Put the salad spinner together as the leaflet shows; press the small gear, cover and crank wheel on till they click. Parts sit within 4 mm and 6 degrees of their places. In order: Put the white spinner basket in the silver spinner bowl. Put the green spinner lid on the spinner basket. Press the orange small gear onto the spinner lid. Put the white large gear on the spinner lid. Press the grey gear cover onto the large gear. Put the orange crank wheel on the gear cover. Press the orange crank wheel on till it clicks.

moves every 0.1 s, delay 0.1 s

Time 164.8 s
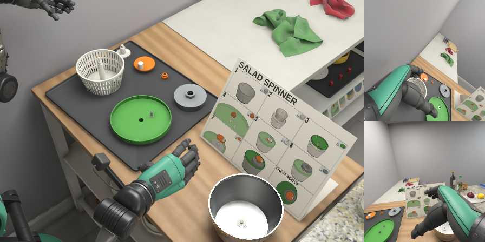C549 R490697397498561579589465529096t515488623i521606624m504606625r487607622l472604602e430740310 L409704540582548469480473406096t515512623i521394624m504394625r487393622l472396602e351755510

hold
B501497500
B505489498
R501500499 B510477496
B515466495
B518456494
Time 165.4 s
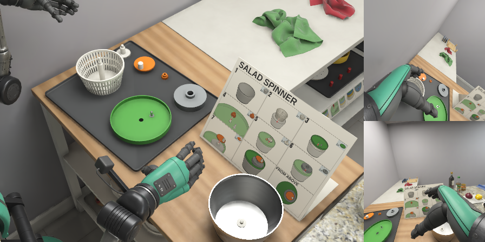C549 R494697393499562579589465528096t515488623i521606624m504606625r487607622l472604602e433740307 L414704536582547468479473406096t515512623i521394624m504394625r487393622l472396602e356755507

B522448492
B524442491
B526439491
B526438491
B526439491
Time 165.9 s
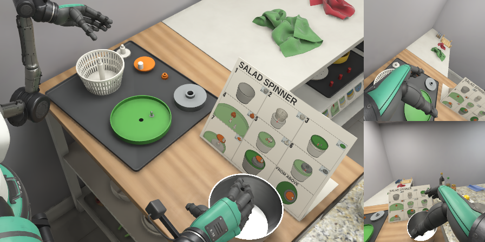C549 R519697369501561579590465526096t515488623i521606624m504606625r487607622l472604602e454740287 L444704514581548466477473406096t515512623i521394624m504394625r487393622l472396602e382755489

B524443491
B521448492
B518456493
B515466495
B510477496
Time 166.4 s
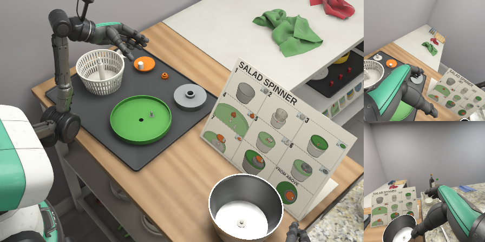C549 R542698345503561579591465523096t515488623i521606624m504606625r487607622l472604602e474740265 L470704493580548464474474407096t515512623i521394624m504394625r487393622l472396602e408755469

B505489498
L496500503
hold
hold
hold
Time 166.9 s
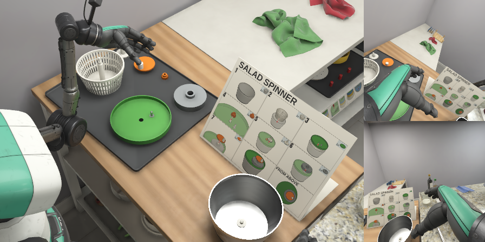C549 R544697343504561579591465523096t515488623i521606624m504606625r487607622l472604602e479740260 L473704491580548464474473407096t515512623i521394624m504394625r487393622l472396602e414755465

hold
hold
hold
hold
hold
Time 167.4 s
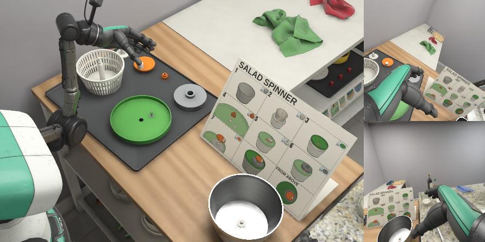C549 R545697343504561579591465523096t515488623i521606624m504606625r487607622l472604602e479740260 L474704490580548464474473407096t515512623i521394624m504394625r487393622l472396602e414755465

hold
hold
Li499500500m500513500r500505501
Li496500500m500539491r500528499l501515506
Li495500500m501556468r501560478l505546502
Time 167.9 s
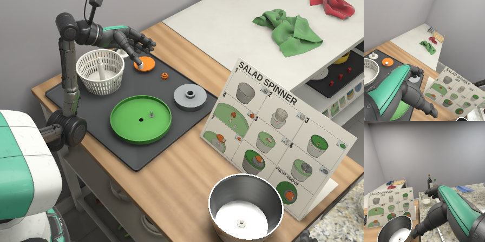C549 R545697343504561579591465523096t515488623i521606624m504606625r487607622l472604602e478740260 L474704490580548464474473407096t515512623i520394624m504403625r487397622l472396603e414755465

Li496500500m502545454r502558452l507562477
Lm502521461r505532448l506545454
Ll503516461
Ll500501479
Ll501500494
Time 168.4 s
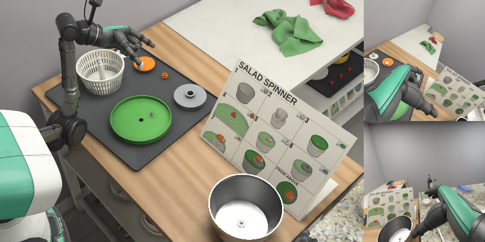C549 R545697343504561579591465523096t515488623i521606624m504606625r487607622l472604602e478740260 L474704490580548464474473407072t515512623i516395624m506456575r490460567l478461565e414755465

Ll501500497
L501498500501500500500
L502495499502499500500e497496505
L503491498504498501500e493493509
L505488497506498501500e491490512
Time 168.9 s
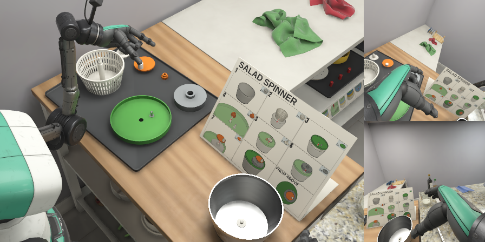C549 R545697343504561579591465523096t515488623i521606624m504606625r487607622l472604602e478740260 L475703490580549465475475407072t515512623i516395624m506456575r490460566l479461560e414755466

L507485496508498501500e488486515
L509486495509497502500e485483517
L510486495510496503500e481479519
L510488495511496503500e478476520
L510492496512495504500e474474520
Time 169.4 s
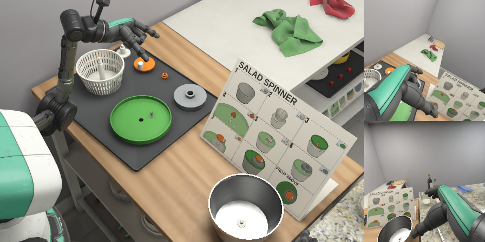C549 R545697343504561579591465523096t515488623i521606624m504606625r487607622l472604602e478740261 L479696489579557478481489402072t515512623i516395624m506456575r490460566l479461560e407747474

L510497498512495504500e471471519
L508502502511494505500e467468517
L505509507510493506500e462466515
L501516513509491506500e460464511
L496523520507490507500e458465507
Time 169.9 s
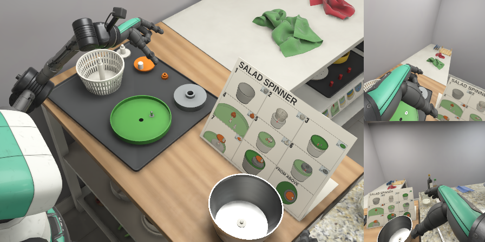C549 R545697343504561579591465523096t515488623i521606624m504606625r487607622l472604602e478740260 L483697490574567499491509401072t515512623i516395624m506456575r490460566l479461560e391731483

L489528527505489507500e456465502
L480532533503488507500e455464497
L470535538502487507500e453465493
L461535542501485506500
L453536543499484505500
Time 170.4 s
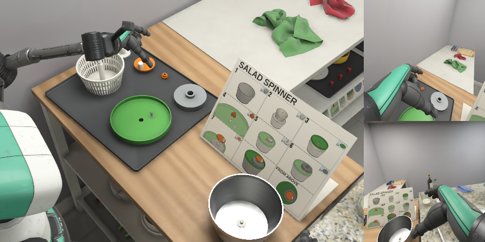C549 R545697343504561579591465523096t515488623i521606624m504606625r487607622l472604602e478740261 L476711504564574517508516402072t515512623i516395624m506456575r490460566l479461560e369713483

L447535541497483504500e457473480
L442533538496483502500e462480478
L438530534496483501500e465484476
L437529529496483501500e468485475
L440526523496484500500e473487476
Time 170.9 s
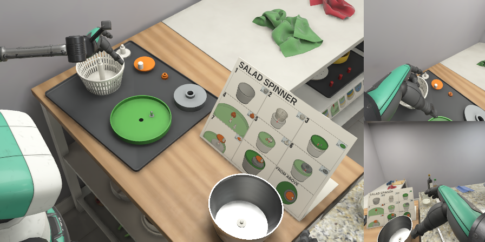C549 R545697343504561579591465523096t515488623i521606624m504606625r487607622l472604602e478740261 L445731527552579532538512408072t515512623i516395624m506456575r490460566l479461560e347700472

L444522518496485499500e476490477
L450519513496486498500e480492479
L458516509497489498500e484495482
L467512506497491499500
L477508504498494500500
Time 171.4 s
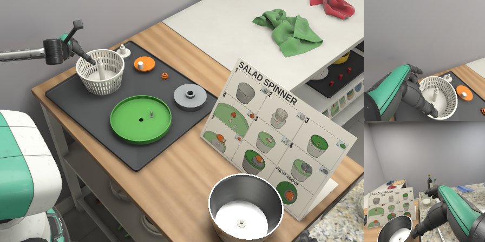C549 R545697343504561579591465523096t515488623i521606624m504606625r487607622l472604602e479740261 L421741535547580538558505418072t515512623i516395624m506456575r490460566l479461560e335695461

L487504502499496500500
hold
L499500500
hold
hold
L508510503t500497501i499508502
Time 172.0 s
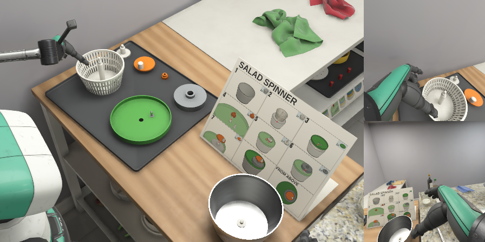C549 R545697343504561579591465523096t515488623i521606624m504606625r487607622l472604602e479740261 L414743536545580540563504422072t515512623i516395624m506456575r490460566l479461560e333694458

L516520506t500491501i499514501
L522528509500501500500t500489501i500515501
L522530511t500488500i500511500
L519529511t500488500i500511500
L515525511t500488500i500512500
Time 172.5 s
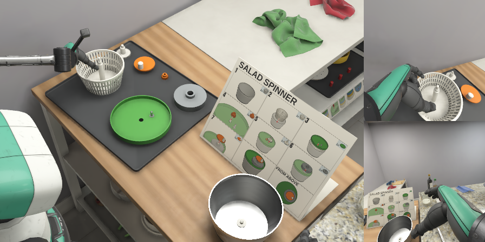C549 R545697343504561579591465523096t515488623i521606624m504606625r487607622l472604602e478740261 L423755540545580539562503421049t515498624i515413626m506456575r490460566l479461560e340698466

L511519509t500487500i500510500
L509514507t500489500i500505500
L507511506t500496500i500505500m500500499l500500499
L505509504t501484498i502519496m500500497r500499498l500500498
L503505502t500499500i500500499m499500500r500499500l500500499
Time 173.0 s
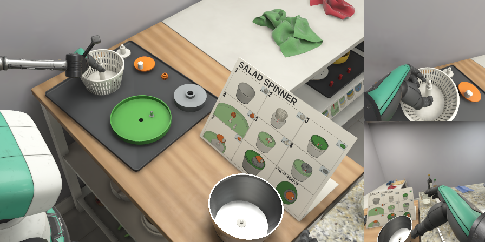C549 R545697343504561579591465523096t515488623i521606624m504606625r487607622l472604602e478740261 L428764544545580539562503422027t515483624i515426625m506456574r490460566l479461560e347703472

L501502501t500501500i500494500m500500501
Li499490502l500500501
hold
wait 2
L501499500
L502499500t500497500i500503500
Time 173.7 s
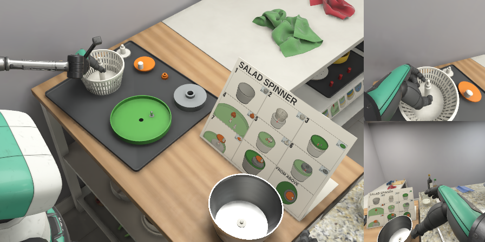C549 R545697343504561579591465523096t515488623i521606624m504606625r487607622l472604602e478740261 L429765544545580539562503422026t515482624i515425626m506456574r490459566l479461560e348703473

Lt500495500i500505500
Lt500495500i500506500
L500500500t500496500i500506500
Lt500496500i500506500
Li500506500
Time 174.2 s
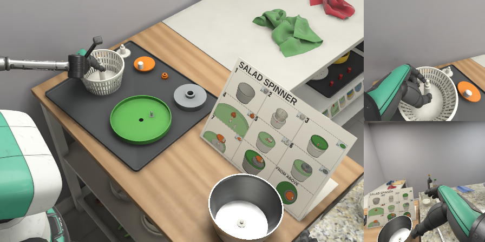C549 R545697343504561579591465523096t515488623i521606624m504606625r487607622l472604602e479740261 L429765544545580539562503422018t515476624i515431626m507456574r490459566l479461560e348703473

Lt500496500i500506500
Lt499496500i500506500
Lt500496500i500501499
Lt500496500
Lt500499500i500503499
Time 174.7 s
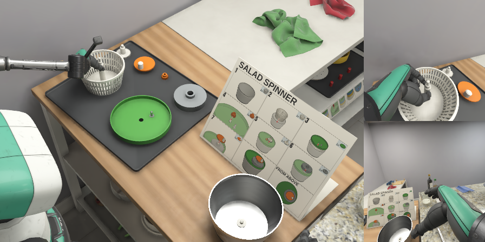C549 R545697343504561579591465523096t515488623i521606624m504606625r487607622l472604602e479740261 L429765545545580539562503422009t515471624i515438626m507456574r490459566l479461560e348703473

Lt500494498i501510498m500500499r500500499l500500499
Lt501489496i502515496m500500497r500500497l501500497
Lt501491497i502510497
Lm500500497r500500497l501499497
Lt501490498m500500497r499500497l501499497
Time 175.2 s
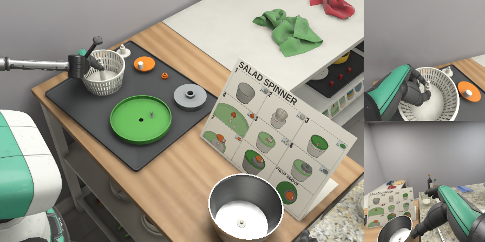C549 R545697343504561579591465523096t515488623i521606624m504606625r487607622l472604602e478740261 L429765545545580539562503422007t515470624i516441625m507456572r491459564l479461557e348703473

Li501509497m500500497
Lt501489497i501510497m500500497r500500497l500500498
Lm500500497l500500498
L500498500t501489497i502511497m500500497r500499497l500500498
L500491500m500500497l500499498
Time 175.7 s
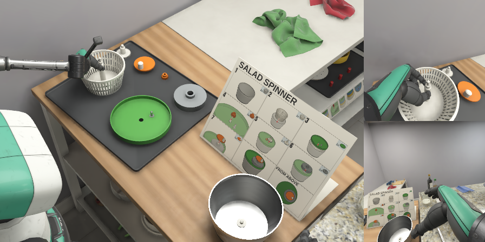C549 R545697343504561579591465523096t515488623i521606624m504606625r487607622l472604602e478740261 L429765544545580539562503422007t515470624i516441625m507456567r490459559l479460553e348703473

L501481499t502488497i502512496m500500497r500499498
L505472493500501500500r500499498
L511469485500503500500t502487496i502513495m500499498l500499499
L519474474500508500500t502485496i502515495r499499499
L526481465500512500500t502483495i502516494
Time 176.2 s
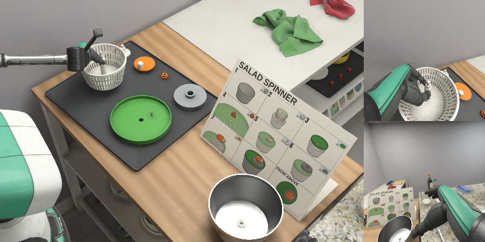C549 R545697343504561579591465523096t515488623i521606624m504606625r487607622l472604602e479740261 L432754540546580538560503420007t515470624i516441625m507455563r490458556l478459551e346702472

L529487460500514500500
L530490458500514500500t503484495i503516494
L530491458500514500500
L531491458500514500500
L531492458499513500500
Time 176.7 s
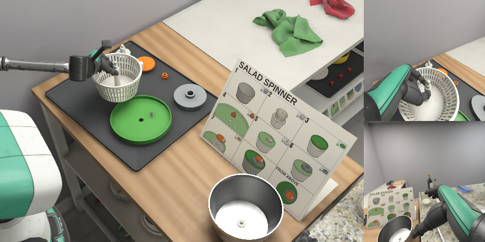C549 R545697343504561579591465523096t515488623i521606624m504606625r487607622l472604602e478740261 L447748519554580526539504408007t515469624i516441626m507455563r490457556l478458551e346702472

L532492458499513500500
L531492458500514500500
L531492458500514500500
L531491458500514500500
L531491458500514500500
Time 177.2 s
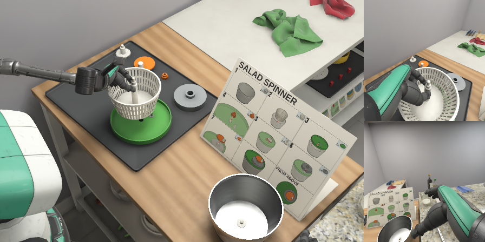C549 R545697343504561579591465523096t515488623i521606624m504606625r487607622l472604602e479740261 L464744497558581512516504401007t515469624i516441626m507455563r490457556l478458551e354706477

L531492458500514500500
L532492458499514500500
L532492458499513500500
L531492458500513499500e536512509
L531492458500514499500e538509506
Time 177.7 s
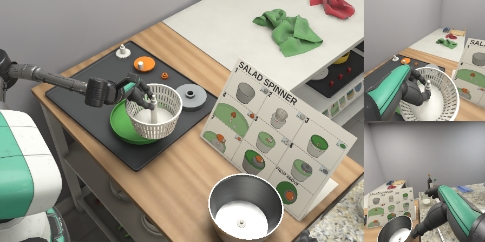C549 R545697343504561579591465523096t515488623i521606624m504606625r487607622l472604602e479740260 L480740474559581498492503400007t515469624i516441626m507455563r490457556l478458551e370714484

L531491458500514500500e540509505
L531492458500514500500e542510502
L531492458500513500500e544509499
L532491458500513500500e544507497
L532492458500512500500e545506494
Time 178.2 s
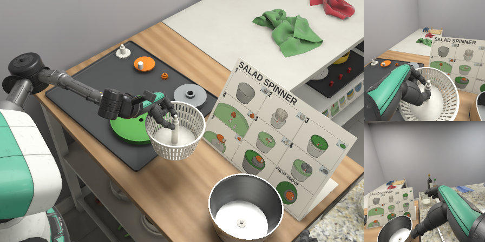C549 R545697343504561579591465523096t515488623i521606624m504606625r487607622l472604602e478740261 L496736452557581484468503405007t515469624i516441626m507455563r490457556l478458551e391719485

L532494459500512499500e543505491
L533495459500513499500e540504489
L533497461500514499500e537503487
L533498463500514500500e534502487
L529501469499512500500
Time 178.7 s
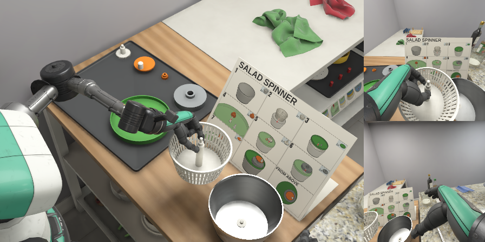C549 R545697343504561579591465523096t515488623i521606624m504606625r487607622l472604602e478740261 L513733430551581471447503415007t515469624i516441626m507455563r490457556l478458551e414721480

L523501477499509499500
L513500488500505499500
hold
L499499500
hold
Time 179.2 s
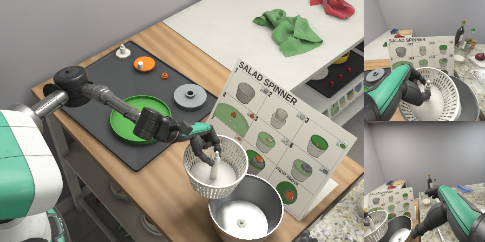C549 R545697343504561579591465523096t515488623i521606624m504606625r487607622l472604602e479740260 L521734422548581466438503422007t515469624i516441626m507455563r490457556l478458551e424722476

Lt504485495
hold
hold
hold
L511499490
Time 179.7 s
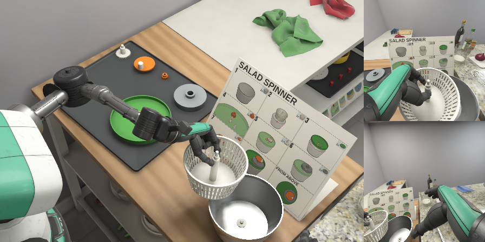C549 R545697343504561579591465523096t515488623i521606624m504606625r487607622l472604602e479740261 L521734422548581466438503421007t517469624i516441626m507455563r490457556l478458551e423722476

L524500480
L534501470e535497476
L537502468e536497471
L536506468e533498470
L532514472500500499500e527501472
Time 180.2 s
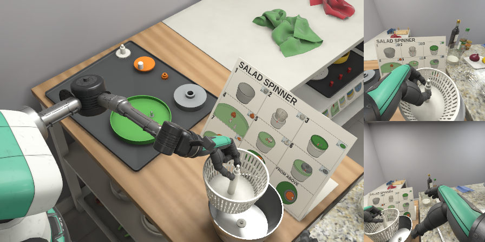C549 R545697343504561579591465523096t515488623i521606624m504606625r487607622l472604602e479740260 L535735410547581465438503422007t517469624i516441626m507455563r490457556l478458551e436722467

L520529482t501485495i503517493
L507540493
L500543500
L499537501
L499528501e496511501
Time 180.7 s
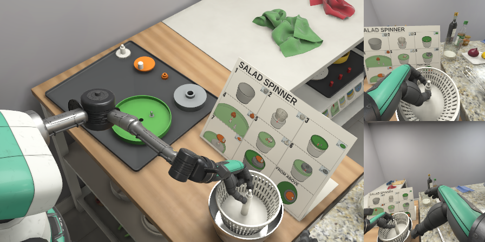C549 R545697343504561579591465523096t515488623i521606624m504606625r487607622l472604602e479740261 L542752403548581465438503422007t516470624i518442625m507455563r490457556l478458551e442728459

L499521500e497506501
L499511500
hold
hold
hold
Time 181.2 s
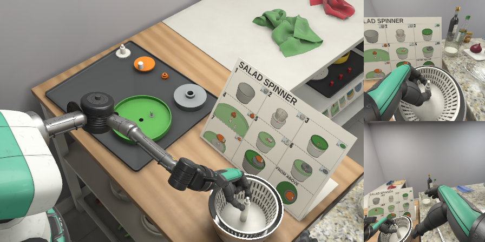C549 R545697343504561579591465523096t515488623i521606624m504606625r487607622l472604602e478740261 L542760403548580465438503422007t516470624i518442625m507455563r490457556l478458551e441731459

L500499500
hold
hold
hold
hold
Lt503484496i501516494
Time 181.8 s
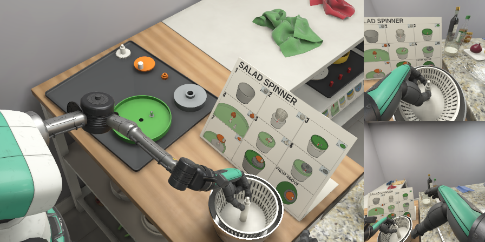C549 R545697343504561579591465523096t515488623i521606624m504606625r487607622l472604602e479740261 L542760403548580465438503422007t516470624i518442625m507455563r490457556l478458551e441731459

L500501499
L500503499
L499504499
L499504499
L499505500
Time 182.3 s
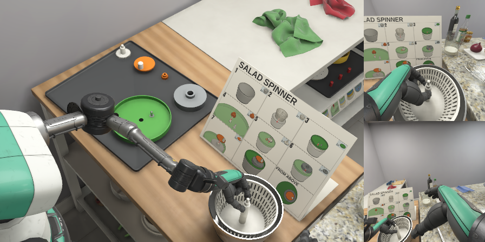C549 R545697343504561579591465523096t515488623i521606624m504606625r487607622l472604602e479740261 L542761403548580465438503422007t517470624i516442625m507455563r490457556l478458551e441732459

L500505500
L500504500
L500504500
L499504500
L499504500
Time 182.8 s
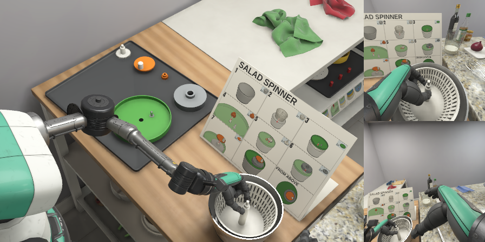C549 R545697343504561579591465523096t515488623i521606624m504606625r487607622l472604602e479740261 L542763403548580465438503422007t517470624i516442625m507455563r490457556l478458551e441733458

L499506500
L500499500
hold
Lt501484495
hold
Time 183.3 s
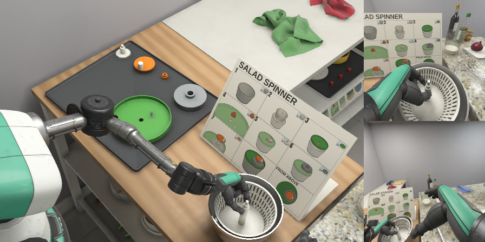C549 R545697343504561579591465523096t515488623i521606624m504606625r487607622l472604602e478740261 L542764403548580465438503422007t517470624i516442625m507455563r490457556l478458551e441734458

hold
hold
L500500500t501488497i502512496
Lt500496499i500504499
Lt500501500i500499500
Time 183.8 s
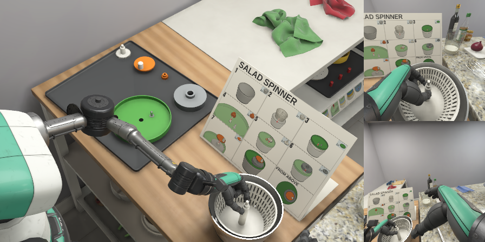C549 R545697343504561579591465523096t515488623i521606624m504606625r487607622l472604602e479740261 L542763403548580465438503422008t517470625i516442625m507455563r490457556l478458551e441734458

Lt500501500i500499500
Lt500502500i500498500
hold
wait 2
L500499500t500502500i499498500
L500493500t500507500i500491500m500501504r500501502l500501503
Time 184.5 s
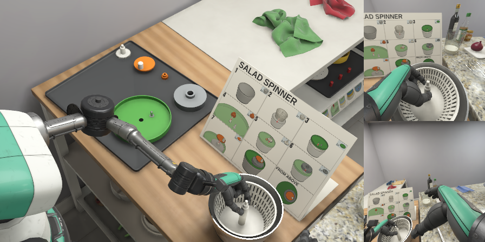C549 R545697343504561579591465523096t515488623i521606624m504606625r487607622l472604602e479740261 L542764403548580465438503422012t516473625i516439626m507455563r490457556l478458551e441734458

L499486500t499506500i499490500r500502506
L498478501t499503500m500501508l501502506
L497474502i500497500m499501507
L495473503m499500506r500500502l500500503
L493477505m500500502r500500502l500500502e498488507
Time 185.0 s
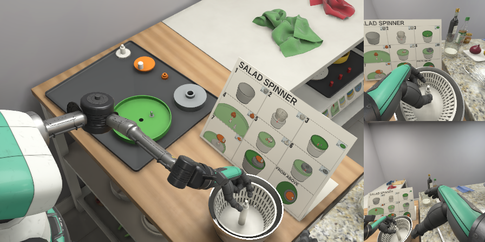C549 R545697343504561579591465523096t515488623i521606624m504606625r487607622l472604602e479740261 L541756403548580465438503422022t516479625i515428626m507457571r490460562l479461557e441731459

L495486504m500500502
Lr500500502
L500499500r500500502l501500501
hold
hold
hold
